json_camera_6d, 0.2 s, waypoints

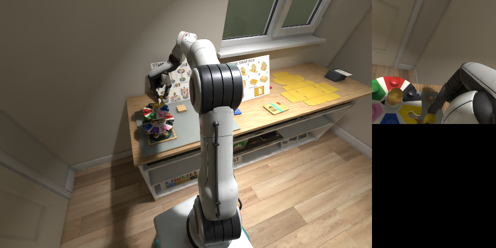R -138 -156 786, -2 76 65, -98 -16 15, 7, tips 22 45 176, 23 83 178, 9 63 89, -14 60 80, -31 60 73. Camera 688, 0 -69 -72
{"arm": {"position": [-0.138, -0.156, 0.786], "rotation": [-0.220, 0.627, -0.747, -0.975, -0.159, 0.153], "gripper": 0.007, "thumb": [0.022, 0.045, 0.176], "index": [0.023, 0.083, 0.178], "middle": [0.009, 0.063, 0.089], "ring": [-0.014, 0.060, 0.080], "little": [-0.031, 0.060, 0.073]}}

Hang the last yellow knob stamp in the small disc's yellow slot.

{"arm": {"position": [-0.138, -0.155, 0.786], "rotation": [-0.219, 0.626, -0.748, -0.976, -0.157, 0.154], "gripper": 0.000, "thumb": [0.024, 0.061, 0.172], "index": [0.025, 0.067, 0.172], "middle": [0.009, 0.063, 0.089], "ring": [-0.014, 0.060, 0.079], "little": [-0.031, 0.059, 0.073]}}
